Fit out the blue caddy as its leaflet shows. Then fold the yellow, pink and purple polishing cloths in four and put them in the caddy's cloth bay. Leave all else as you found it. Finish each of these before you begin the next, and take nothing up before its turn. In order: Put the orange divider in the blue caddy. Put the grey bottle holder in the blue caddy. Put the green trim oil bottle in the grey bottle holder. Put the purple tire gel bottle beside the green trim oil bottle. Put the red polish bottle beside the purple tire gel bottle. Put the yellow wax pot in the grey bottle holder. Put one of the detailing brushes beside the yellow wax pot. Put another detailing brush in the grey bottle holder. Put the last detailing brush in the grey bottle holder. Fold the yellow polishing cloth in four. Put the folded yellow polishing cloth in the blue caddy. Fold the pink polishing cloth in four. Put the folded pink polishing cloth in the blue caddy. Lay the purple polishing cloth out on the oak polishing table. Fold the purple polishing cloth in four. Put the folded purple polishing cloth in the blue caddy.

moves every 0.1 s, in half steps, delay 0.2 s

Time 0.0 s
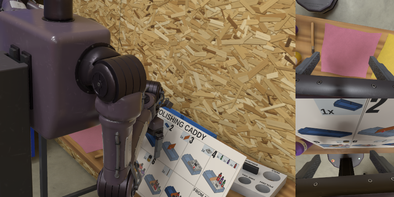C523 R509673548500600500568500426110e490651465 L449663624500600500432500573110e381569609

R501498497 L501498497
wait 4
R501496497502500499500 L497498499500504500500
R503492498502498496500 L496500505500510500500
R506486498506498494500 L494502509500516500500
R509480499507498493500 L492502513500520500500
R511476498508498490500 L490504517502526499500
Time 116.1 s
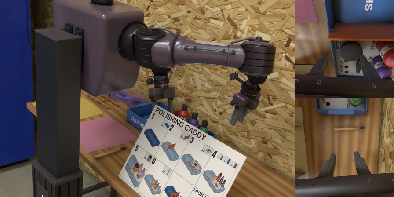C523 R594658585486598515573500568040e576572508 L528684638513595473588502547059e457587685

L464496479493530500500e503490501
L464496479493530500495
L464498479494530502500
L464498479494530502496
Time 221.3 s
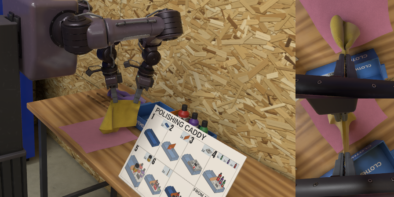C523 R498671644477597497489500599002e519570579 L477671642522598502489501599002e426590703

R497486500503520497500 L499486514502520499500
R499482498503526497500 L501484517503526497500
R499480498503530497500 L502480522505530496500
R498480501503532497500 L504480523505532496500
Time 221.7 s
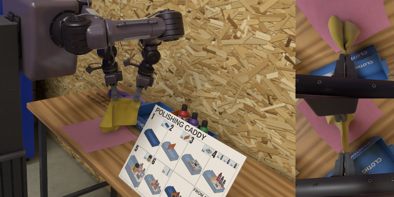C523 R498669644478598502502498600002e521570574 L477669645523597500503499600002e423584706

R503482503502532496500 L506482523502532496500
R506484508502532496500 L512484529502530496500
R510486512503532497500 L518486534505530496500
R516488516505532496500 L527488538505532496500
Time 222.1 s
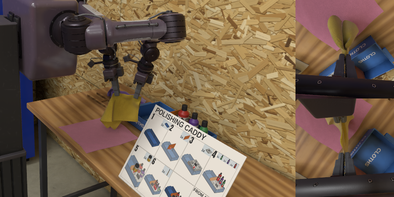C523 R499665645483598509527496596002e522570570 L479665650526597496527496596002e417581710

R523492518505532496500 L532490538505532496500
R526492522505532496500 L538492542505532496500
R527494527505532496500e496496514 L540494545503532495500
R530496527503530495500e496496517 L541494546503530495500
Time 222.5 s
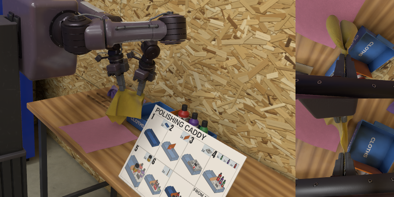C523 R502663649487598515547493588002e522571569 L484663658527596494546493588002e414579711

R534494529502526496500 L543494545503528495500
R537494532502524496500 L547494544503524497500
R541496533503520495500 L550496544503520497500
R547498534505516496500 L554498543503516495500
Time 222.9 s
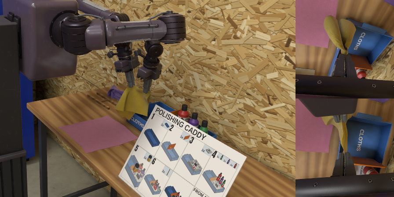C523 R511662656495598519567489574002e521571573 L495662670528595489567489574002e414578711

R549498537503514497500 L557498543503514495500
R551498538502512496500 L557498543502512496500
R552498537502510496500 L556498545502510496500
R549502537502508496500 L553500542502508496500e542496475
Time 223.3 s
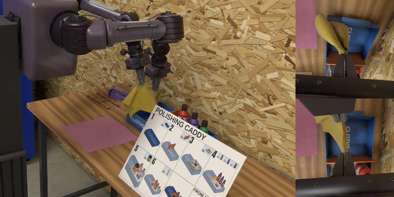C523 R522662664500598522575486565002e519572579 L508662680529595487575485565002e419577708

R547504534503506495500 L549504537502506496500
R543508529503504495500 L544508534503504495500
R536514524502504496500 L536514527
R526520522 L528520521503502497500
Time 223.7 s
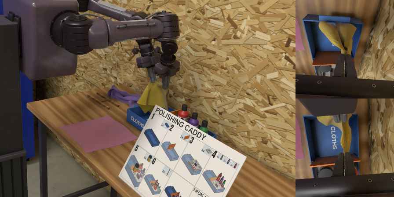C523 R533663673504597523578483560002e516574587 L520663690531594486578483560002e427578703

R518526516502500499500 L520526515
R512532508503500497500 L513532510
R508534504 L507534505500498497500
R503532500 L503532500
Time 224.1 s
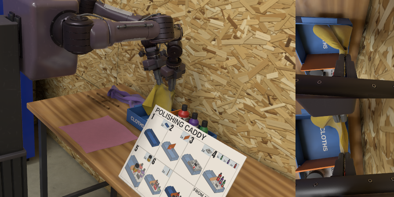C523 R539668678506597524578481559002e513579593 L527668694532594487579481559002e432581699

R499528498502500499500 L500528500503500497500
R499520498 L497520500
R497514497 L496514498
R497506497
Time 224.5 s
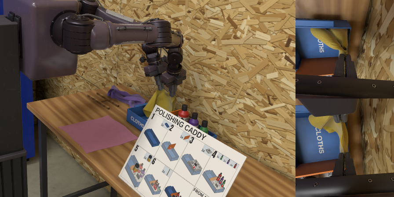C523 R540675678507597525578480559002e512583594 L528676695533594488578479559002e433585698

hold
L497498497
hold
hold
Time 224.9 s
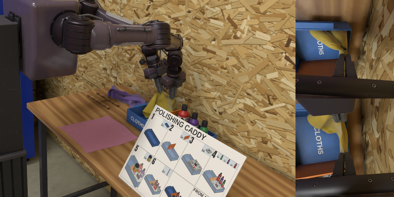C523 R541677678507597525578480559002e512583594 L528677695534593489578479559002e433586697

hold
R495498497 L496498498
L493498498
hold
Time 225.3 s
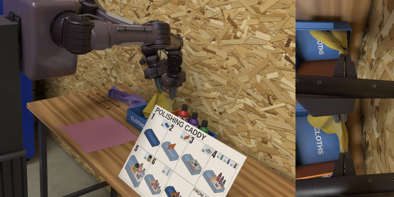C523 R540677678507597525578480559002e512583594 L528677695534594489578479559002e433586697

L496498498
hold
hold
hold
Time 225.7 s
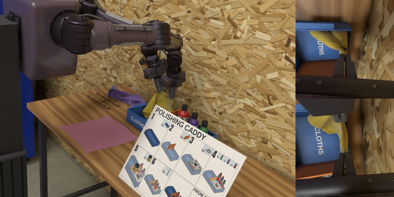C523 R540677678507597525578480559002e512583594 L528677695534593489578479559002e433586698

R496490495 L497490497
R495480494 L496482495
R495470494 L493472495
R495464491e502480499 L493464495
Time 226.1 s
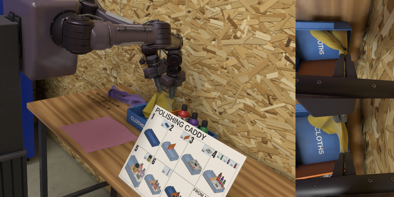C523 R540675678507597525578479559002e512582593 L528675695534594489578479559002e433585698

R495456491e502472499 L494452492
R492448491 L492446491
R489442491 L491442492
R487444488500500497500 L485444489500502500500
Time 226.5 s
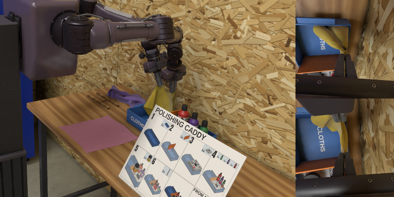C523 R539665677507597525578479559002e514575591 L527666694534593489578479559002e430580701

R482446484 L480446485e488470510
R475452479502500499500 L475452479502500499500e482472513
R465458474 L467460476
R457468468503500500500 L457468471503500500500
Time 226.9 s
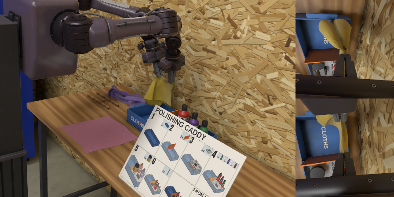C523 R537655675508596525578478559002e516570587 L524655692534593489578478559002e427575703

R449476464504500499500 L449476464504500499500
R442488459e512492461 L442488459
R440492456503500500500e509490467 L440492456502500499500
R437496456503500500500e509498467 L437494456503500500500
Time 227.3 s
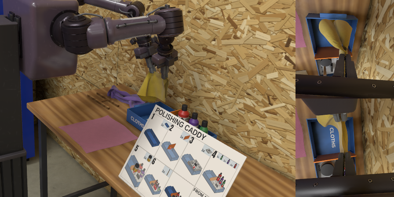C523 R525649667509596528578476558002e520566575 L512649684535593491578476558002e417571709

R436500457503498500500 L436500457504500502500
R437502459503498500500 L437502459503500500500e475498511
R437506459503500500500 L435506460503500500500e476498509
R437508462506500500500 L435508460506500500500e482502507
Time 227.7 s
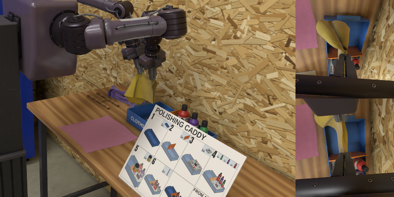C523 R511649658509595530577474558002e522566567 L499649675535593494577475558002e410570713

R443510467 L443510467e484504506
R453510472503498500500 L454510473503500500500
R465506480 L466508481
R477504485501500502500 L476506487501500502500
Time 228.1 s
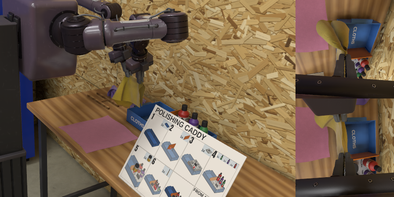C523 R499651650509594533577472558002e523568562 L486651667536593497577473558002e405571714

R488504492 L486502493
L495500497501500502500
hold
L499498498
